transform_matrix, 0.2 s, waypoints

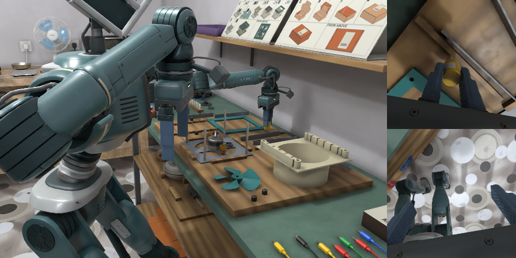R 300 -268 1099, 0 0 -100, 0 -100 0, 110. L 501 573 880, 1 0 -100, -45 -90 -1, 23. Base. Camera 441 -858 1333, -17 93 -33, 98 18 1
right matrix: 1.000 0.000 -0.001 0.300 0.000 -1.000 0.001 -0.268 -0.001 -0.001 -1.000 1.099; gripper: 0.110
left matrix: 0.895 -0.445 0.009 0.501 -0.445 -0.895 0.003 0.573 0.007 -0.007 -1.000 0.880; gripper: 0.023
base: 0.000 0.000 0.000

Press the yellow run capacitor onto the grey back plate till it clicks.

right matrix: 1.000 0.000 0.000 0.299 0.000 -1.000 0.001 -0.268 0.000 -0.001 -1.000 1.099
left matrix: 0.938 -0.347 0.008 0.471 -0.347 -0.938 0.005 0.536 0.006 -0.007 -1.000 0.895; gripper: 0.000
